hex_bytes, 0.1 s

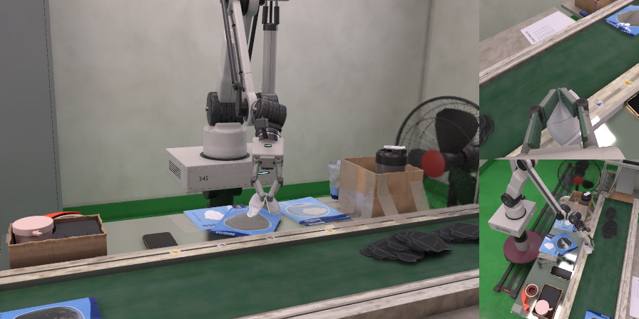R 70 368 1132, -4 65 -76, -100 1 6, 4. Camera 536, 0 24 97, 100 -2 0

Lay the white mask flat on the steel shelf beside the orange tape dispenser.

7EE92679B7B77FD839FFF
